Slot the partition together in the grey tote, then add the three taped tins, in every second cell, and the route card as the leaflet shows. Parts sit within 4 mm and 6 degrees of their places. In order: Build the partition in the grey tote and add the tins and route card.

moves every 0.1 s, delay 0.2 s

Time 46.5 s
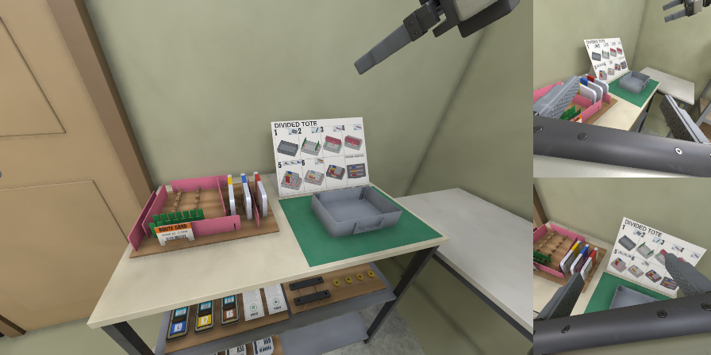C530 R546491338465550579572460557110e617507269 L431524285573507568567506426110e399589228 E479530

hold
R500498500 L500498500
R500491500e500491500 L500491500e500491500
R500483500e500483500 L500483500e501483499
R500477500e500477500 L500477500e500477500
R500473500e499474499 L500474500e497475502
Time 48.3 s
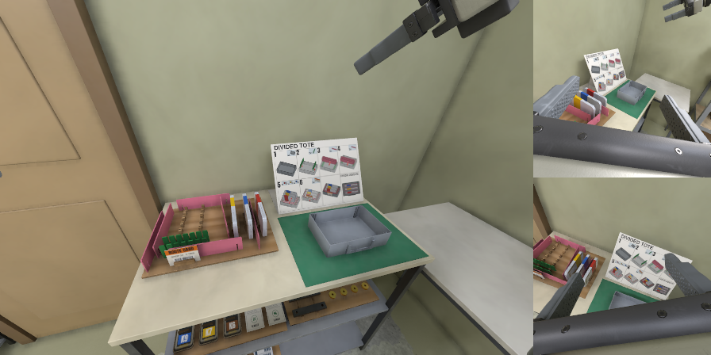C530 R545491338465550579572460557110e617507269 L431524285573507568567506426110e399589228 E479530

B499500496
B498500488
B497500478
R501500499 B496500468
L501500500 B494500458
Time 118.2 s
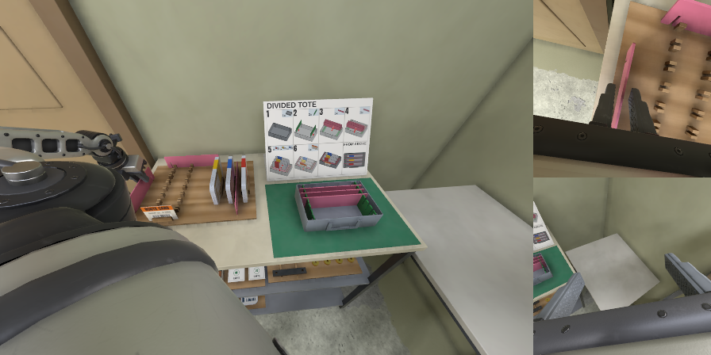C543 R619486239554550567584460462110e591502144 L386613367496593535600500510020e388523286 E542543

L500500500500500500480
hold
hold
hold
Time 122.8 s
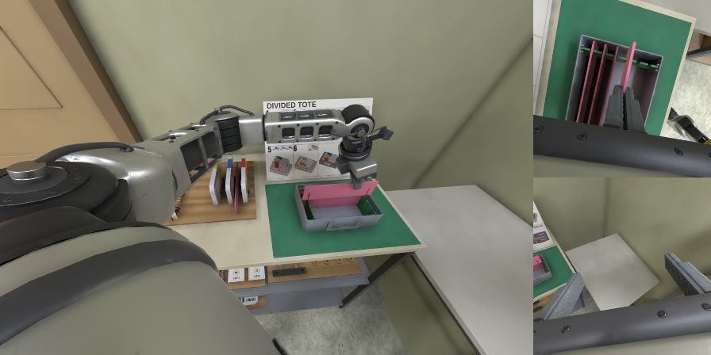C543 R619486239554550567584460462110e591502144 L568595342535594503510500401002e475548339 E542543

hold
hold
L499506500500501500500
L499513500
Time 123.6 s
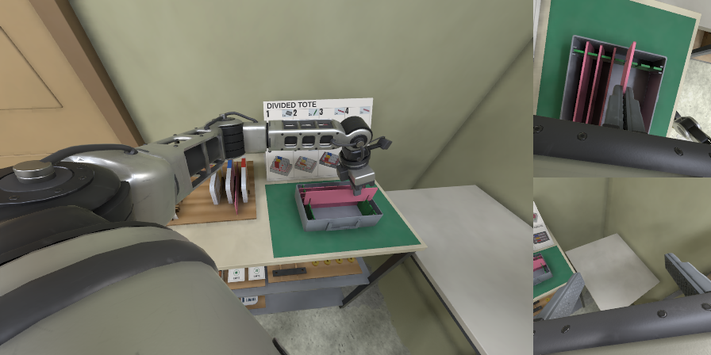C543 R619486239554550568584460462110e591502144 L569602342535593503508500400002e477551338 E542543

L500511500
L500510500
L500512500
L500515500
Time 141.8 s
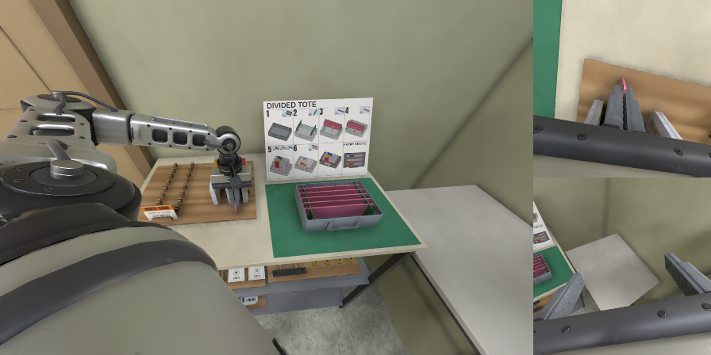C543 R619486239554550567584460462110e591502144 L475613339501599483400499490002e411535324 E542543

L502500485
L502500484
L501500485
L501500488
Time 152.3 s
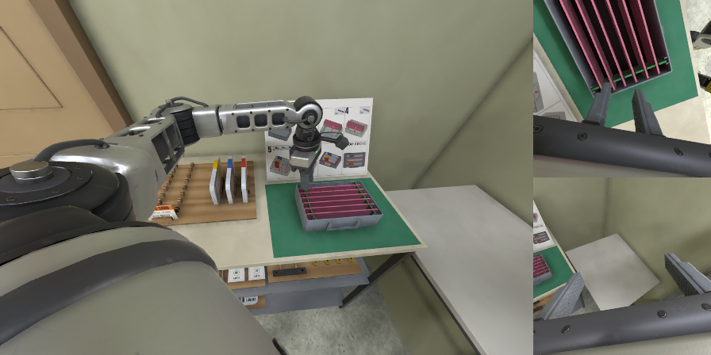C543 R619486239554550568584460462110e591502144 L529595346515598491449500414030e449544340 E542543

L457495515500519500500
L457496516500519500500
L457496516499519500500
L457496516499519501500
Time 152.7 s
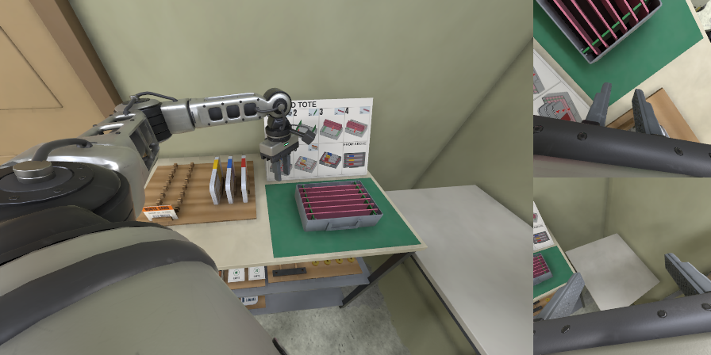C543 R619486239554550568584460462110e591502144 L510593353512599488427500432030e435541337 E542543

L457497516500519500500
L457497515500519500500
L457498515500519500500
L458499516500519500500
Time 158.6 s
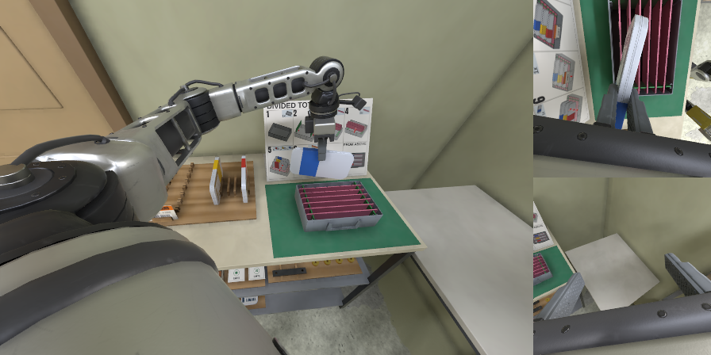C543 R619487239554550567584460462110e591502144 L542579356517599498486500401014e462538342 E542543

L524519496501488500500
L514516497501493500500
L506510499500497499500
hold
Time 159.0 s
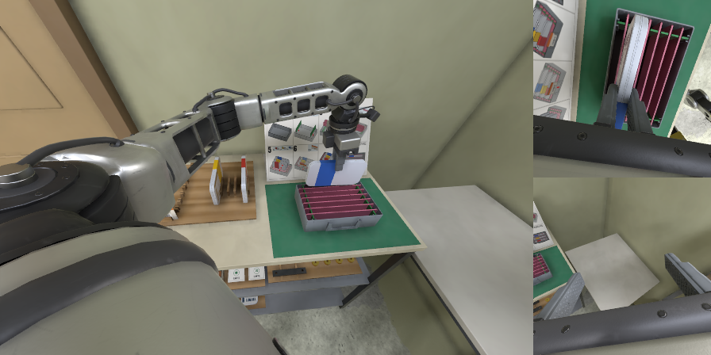C543 R619487239554550567584460462110e591502144 L554587354516599502508500400014e474541340 E542543

hold
hold
L500505499
L500511499499500500500
L499514500
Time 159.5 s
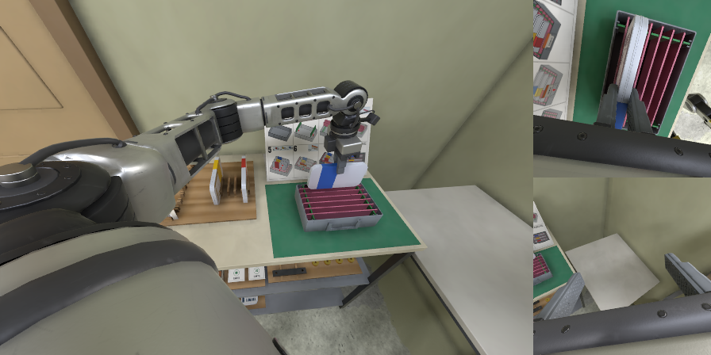C543 R619487239554550567584460462110e591502144 L555589354517598502509500400014e475542340 E542543

L499514500
L500517500
L500520500
L500521500
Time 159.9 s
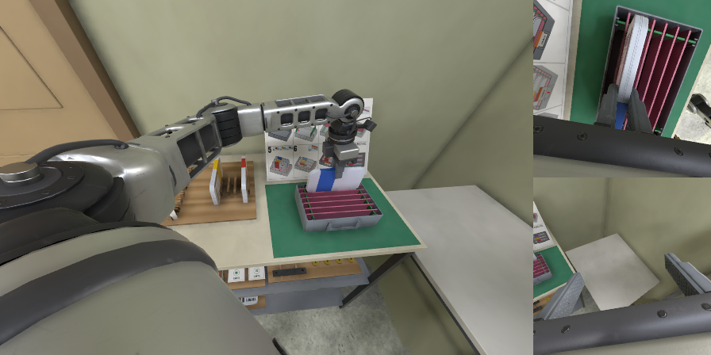C543 R619487239554550568584460462110e591502144 L555594354517599501509499400014e475545340 E542543

L500519500
L500515500
L500510499
hold
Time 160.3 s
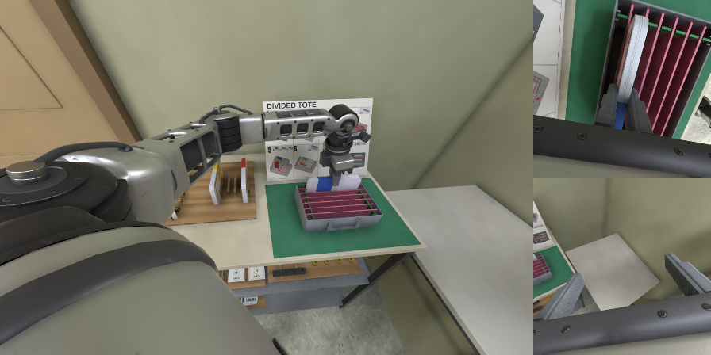C543 R619487239554550568584460462110e591502144 L555603354517599501509499400014e475548339 E542543

L500501500
hold
hold
L500500500500500500510
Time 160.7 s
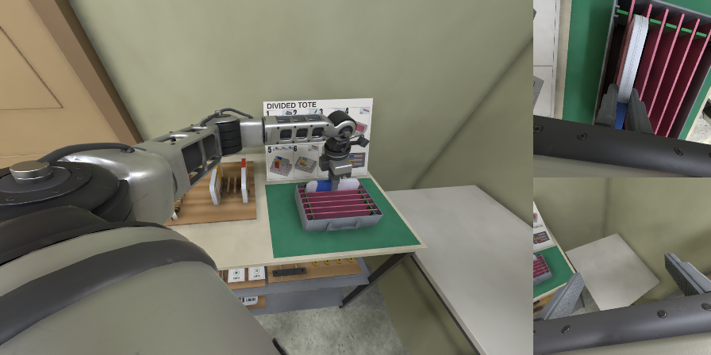C543 R619487239554550568584460462110e591502144 L555606354517599501509499400014e475550338 E542543

L500500499500500500509
hold
L500500500
hold
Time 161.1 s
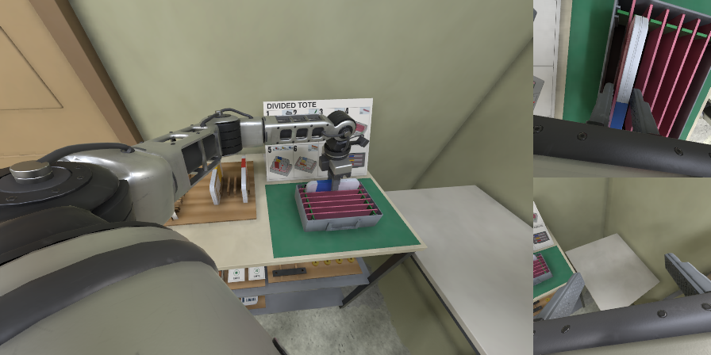C543 R619487239554550568584460462110e591502144 L555606354517598501509499400023e475550338 E542543

hold
hold
L500489500
L500479500
L498474500500501500500
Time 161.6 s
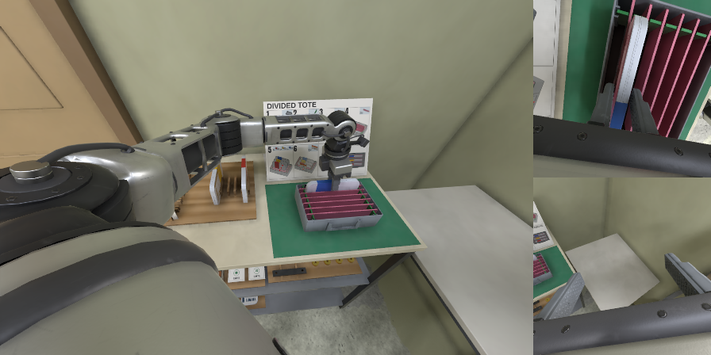C543 R619487239554550568584460462110e591502144 L555605354517599501509499400023e475550338 E542543

L494476501500502500500
L486480502500506500500
L478483503500510500507
L468486504500514500500
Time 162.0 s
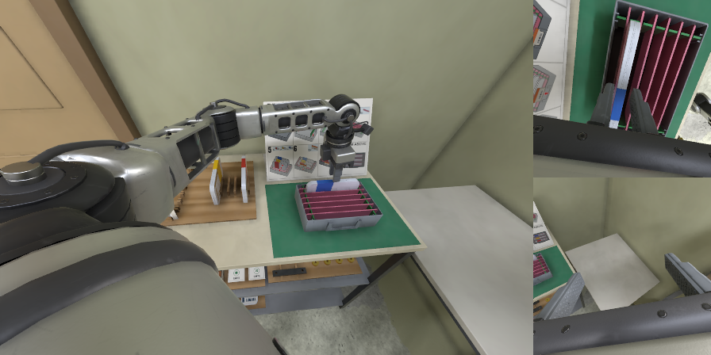C543 R619487239554550568584460462110e591502144 L553595354517598500507499400023e474545340 E542543

L462489505500517500500
L458492506500519501500
L458494505500519501500
L459495505500519500500
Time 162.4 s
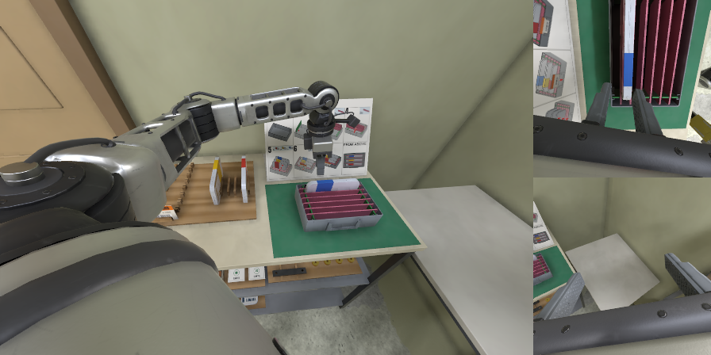C543 R619487239554550568584460462110e591502144 L539589356517598497484500401030e462543342 E542543

L458496505499519500500
L458497506499519500500
L459498506500519500500
L459498505500519501500
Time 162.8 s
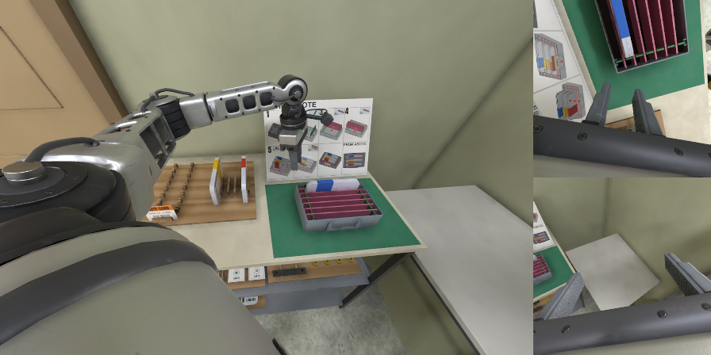C543 R619487239554550568584460462110e591502144 L521587358516598492457500410030e446541340 E542543

L458499505500519501500
L458500506500518500500
L458500506500518500500
L458500506500519500500
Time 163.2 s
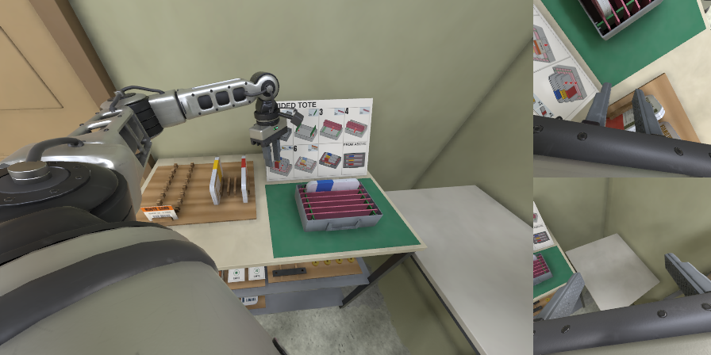C543 R619487239554550568584460462110e591502144 L503586361513599489434500425030e433539337 E542543

L458501505500519500500
L458502506500519501500
L458503506499519501500
L458504506500519500500
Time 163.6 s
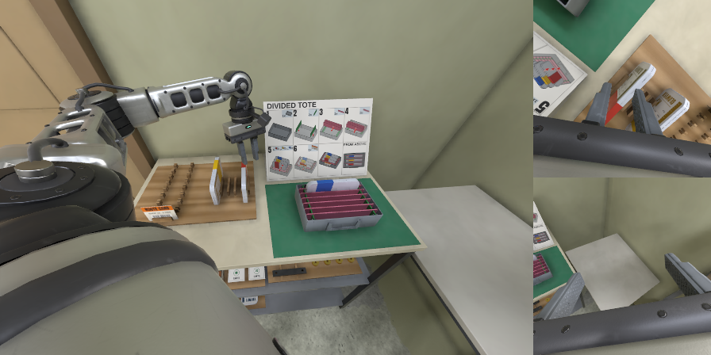C543 R619487239554550568584460462110e591502144 L485587363509599486416500446030e421536331 E542543

L458504506500519500500
L458506506500519500500
L461508505500518500500
L470509504500514500500
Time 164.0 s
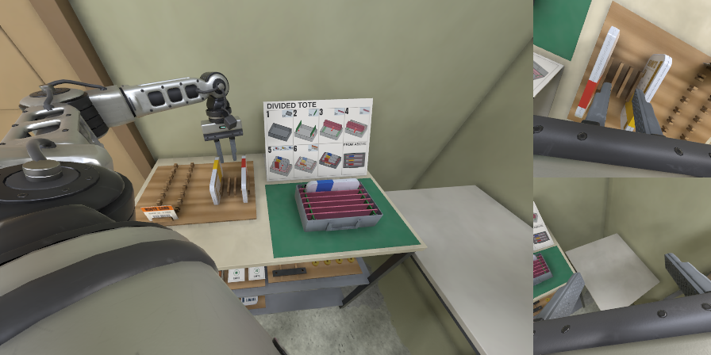C543 R619487239554550568584460462110e591502144 L467588366505598483404500472030e413533325 E542543

L480509503500509500500
L490506501
L497502501500501501500
hold
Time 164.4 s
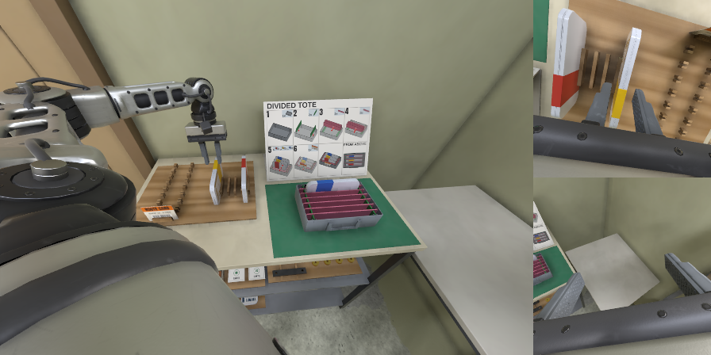C543 R619487239554550568584460462110e591502144 L455592367502598482400500490030e408531321 E542543

hold
L500507500
L500514500
L500517500
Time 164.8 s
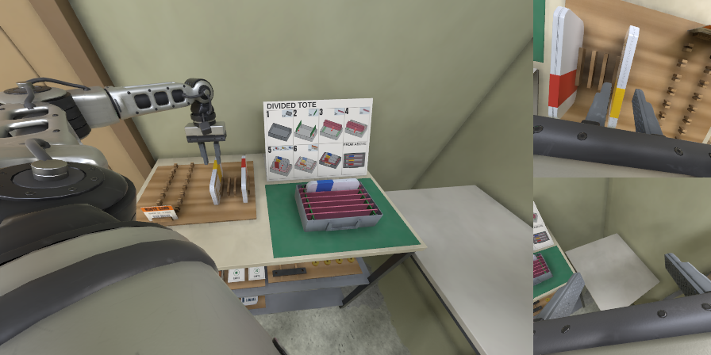C543 R619487239554550568584460462110e591502144 L455593367501598483400500490030e408531322 E542543

L500516500
L500516500
L500516500
L500515500
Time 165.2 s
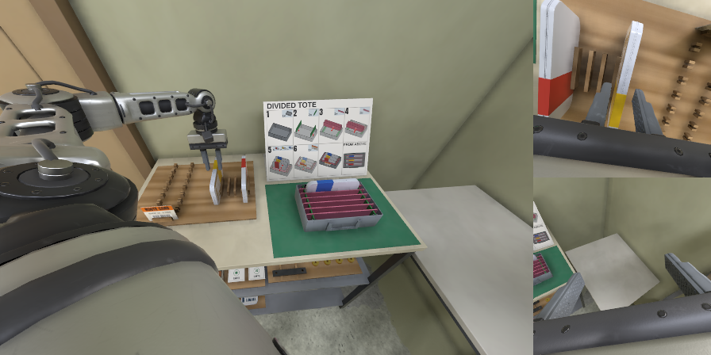C543 R619487239554550568584460462110e591502144 L455600367501598482400500490030e409532322 E542543

L500512500
L500506500
L500502500
L500500500
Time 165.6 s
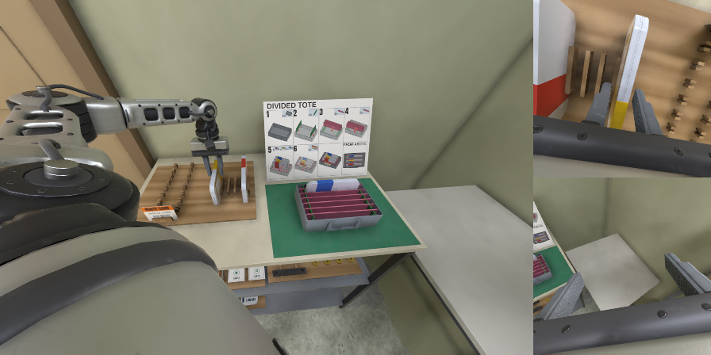C543 R619487239554550568584460462110e591502144 L455605367501598482400500490030e410533323 E542543

L500500500500500500470
hold
hold
hold
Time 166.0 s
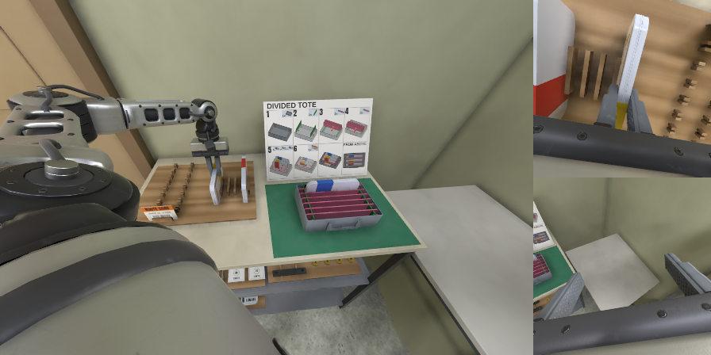C543 R619487239554550568584460462110e591502144 L455606367501598482400500490014e410533323 E542543

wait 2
L500491500
L500481500
L500470500
L501463500
L504460499500499500500
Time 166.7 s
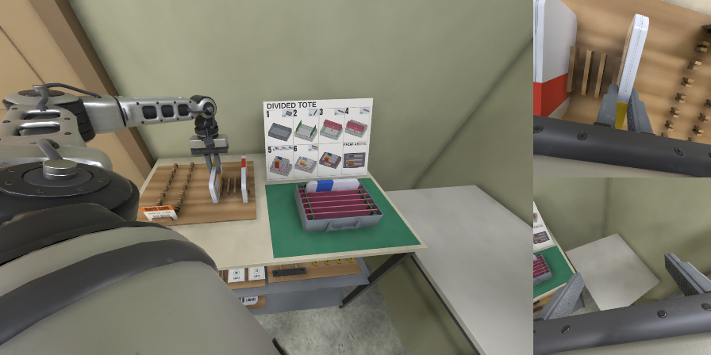C543 R619487239554550567584460462110e591502144 L455602367501598483400500490014e409533322 E542543

L508463498500497500500
L517467496500493500500
L526470493500489500500
L535474491500485500500
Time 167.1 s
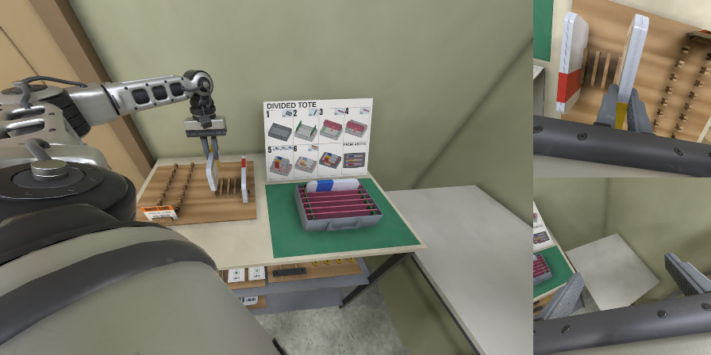C543 R619487239554550567584460462110e591502144 L456586367502599483401500488014e408531322 E542543

L540478491500482499500
Re500500501 L542482491500481499500e518502514
L542485490499482500500e520501515
L542488490499482500500
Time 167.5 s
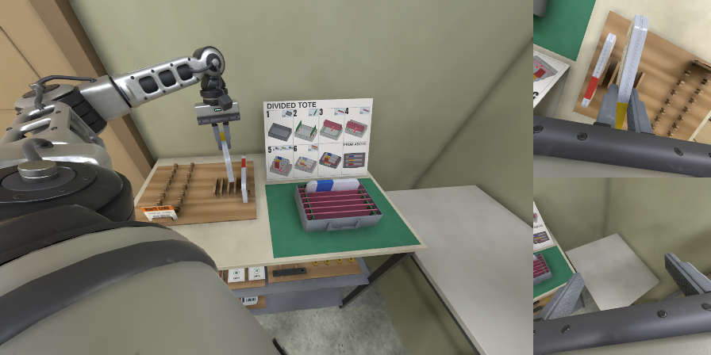C543 R619487239554550567584460462110e591502144 L470574364506599484405500468014e413532326 E542543

L542491489500481500500
L542493490500481500500
L542494490500481499500
L542495490500481499500
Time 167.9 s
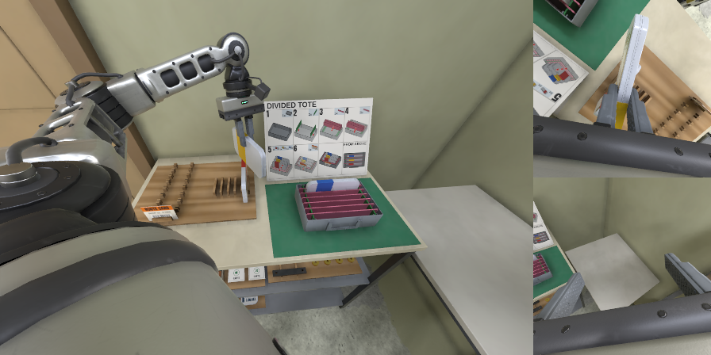C543 R619486239554550567584460462110e591502144 L488569359509599486418499443014e423533332 E542543

L542497490500481500500
L542498491500482500500
L542499491500482500500
L542501490500481500500
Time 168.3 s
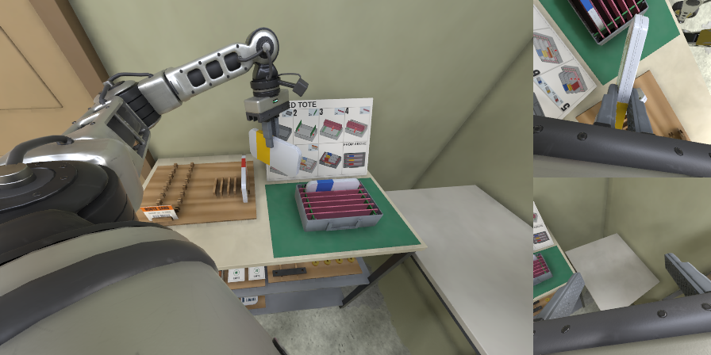C543 R619486239554550567584460462110e591502144 L507567355513599489437500422014e435534338 E542543

L541503490500481500500e530499506
L541504490501481499500
L541506491501481499500
L541509490500482500500
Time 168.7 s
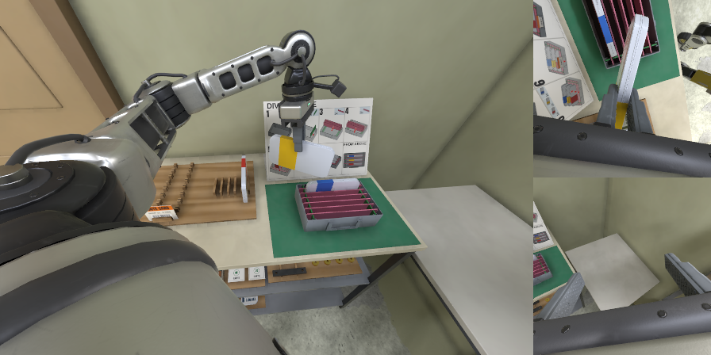C543 R619487239554550567584460462110e591502144 L525568351515599493461499408014e449535341 E542543

L541512491500482500500
L540517491500482499500
L538522491500483499500
L529526493500487500500
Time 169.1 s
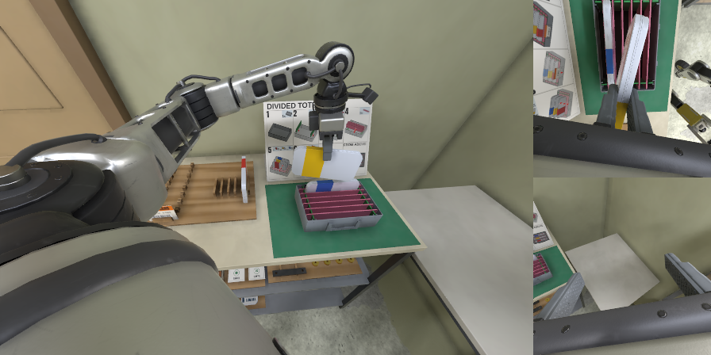C543 R619487239554550567584460462110e591503144 L542572347517599498488500401014e464536342 E542543

L519528495500491500500
L509527497500495500500
L503521499
L500512500
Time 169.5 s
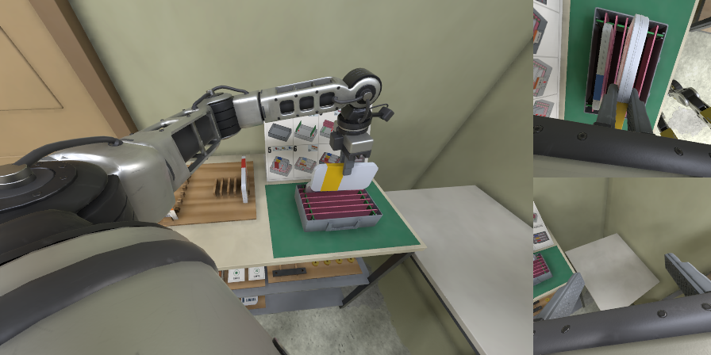C543 R619487239554550567584460462110e591503144 L555583344517599501508500400014e475540340 E542543

hold
hold
hold
L500504500
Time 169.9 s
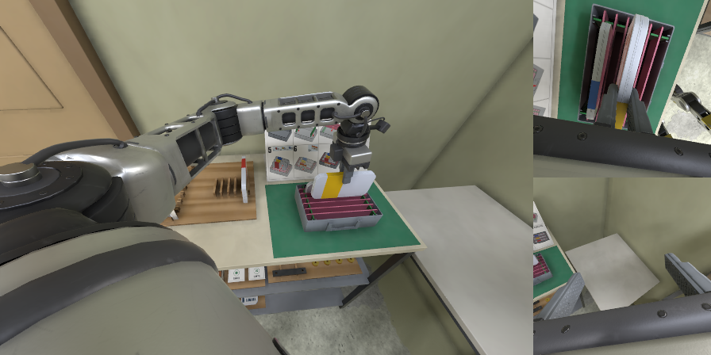C543 R619487239554550567584460462110e591503144 L556589344517599502509500400014e475543340 E542543

L500509500
L500512499499500499500
L500512499
L500512500500500500500
L500514501
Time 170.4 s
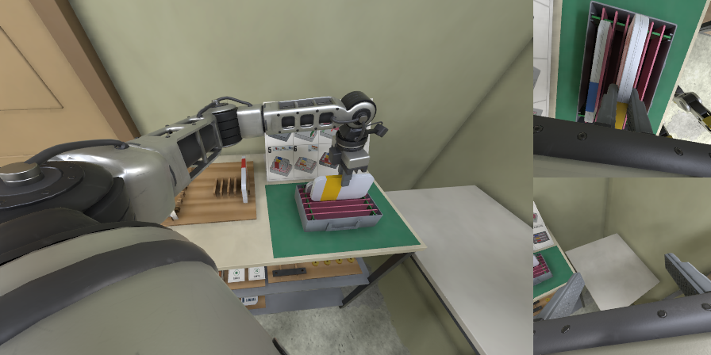C543 R619487239554550568584460462110e591503144 L556592344517598501509499400014e475545340 E542543

L500517500
L500519500
L500518500
L500514500
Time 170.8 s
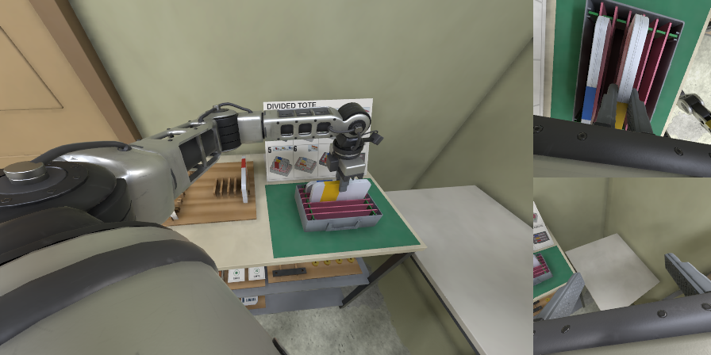C543 R619487239554550568584460462110e591503144 L556598344517598501509499400014e475547339 E542543

L500511499
L500507500
L500504500
L500501500
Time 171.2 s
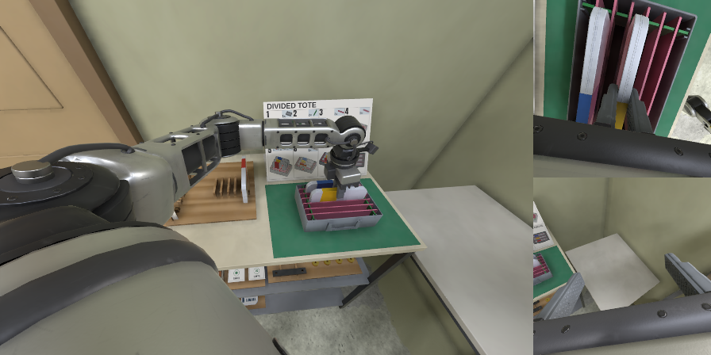C543 R619487239554550568584460462110e591503144 L556605344517598501509499400014e475550338 E542543

hold
hold
L500500500500500500510
L500500500500500500509
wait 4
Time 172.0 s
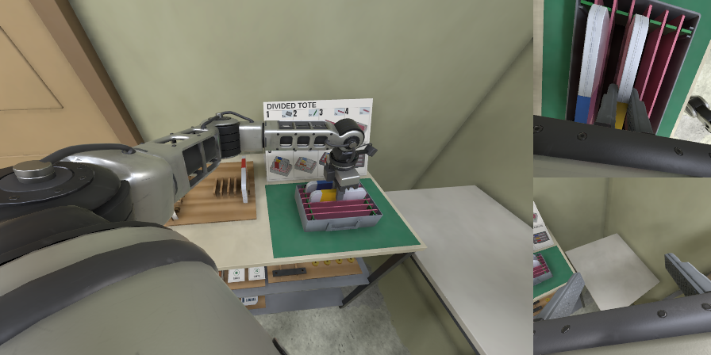C543 R619487239554550567584460462110e591503144 L556606344517598501509499400014e475551338 E542543

hold
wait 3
L500489500
L499478500
L498473501500501500500
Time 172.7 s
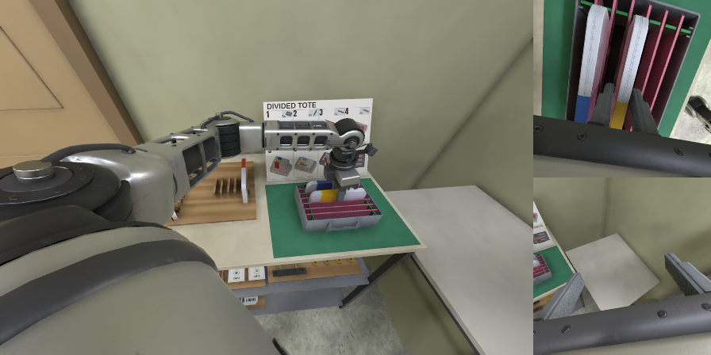C543 R619487239554550568584460462110e591503144 L556606344517598501509499400023e475551338 E542543

L494475502500504500500
L486477505500509500500
L477479508500513500507
L472481510500516500500
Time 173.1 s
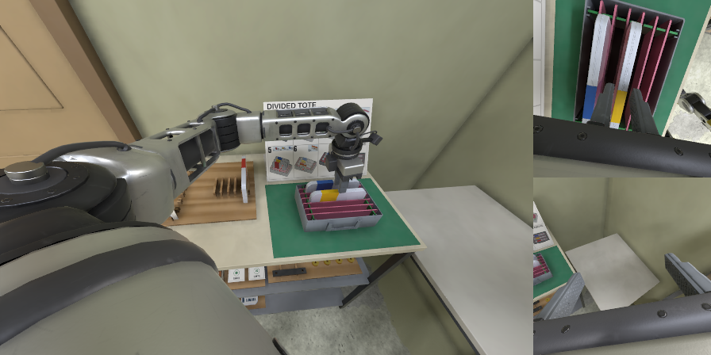C543 R619487239554550568584460462110e591503144 L555596344518598501507499400023e474546340 E542543

L469484510500519500500
L468486511500520500500
L468487511500519500500
L468489511500519501500
